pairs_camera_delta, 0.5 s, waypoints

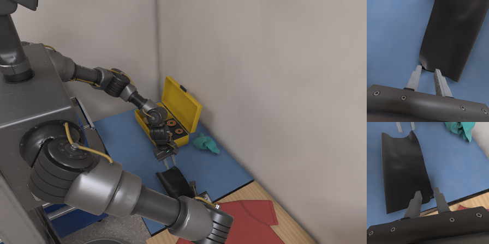R 55 344 1189, -4 10 99, 87 -49 9, 30. L -64 213 1331, 21 80 57, -83 45 -32, 30. Base. Camera 1072, 3 -76 -65

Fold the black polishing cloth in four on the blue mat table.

R: position x=+0 y=-17 z=-20 rotation rx=-1.8 ry=-0.9 rz=+0.6 | L: position x=-2 y=-21 z=-16 rotation rx=-1.3 ry=-2.4 rz=-3.2 | base forward=+0 left=+0 turn_left=+0.0
